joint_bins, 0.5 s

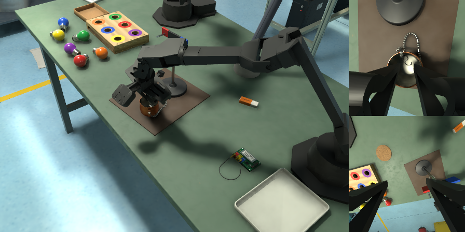R joints 63 13 62 -4 105 63, 256 -106 284, 5 -3 -100, 1 100 -3, 66. L joints 43 40 64 15 73 59, 420 63 51, -12 -22 -97, -35 92 -16, 23. Camera 697 737 707, -34 -63 -70, -90 44 3

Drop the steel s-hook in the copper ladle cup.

128 128 128 128 128 128 255 123 114 110 126 158 132 236
